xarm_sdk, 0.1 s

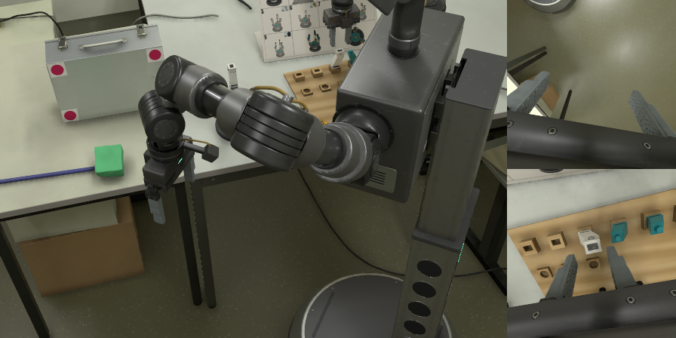R 389 -633 132, 0 0 -100, -74 -67 0, 42. L 359 455 484, 0 0 -100, 0 100 0, 110. Base. Camera -198 1213 1494, 31 -63 -71, -91 -42 -3
right.set_servo_cartesian([389.3, -632.9, 131.9, 179.8, 0.0, -48.1])
right.set_gripper_position(322)
left.set_servo_cartesian([358.8, 455.1, 483.6, -180.0, 0.0, -180.0])
left.set_gripper_position(850)
base.move(0.0, 0.0, 0.0)

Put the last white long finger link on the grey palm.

right.set_servo_cartesian([388.5, -634.3, 126.0, 179.7, 0.0, -48.4])
left.set_servo_cartesian([358.9, 455.3, 483.4, -180.0, 0.0, -180.0])
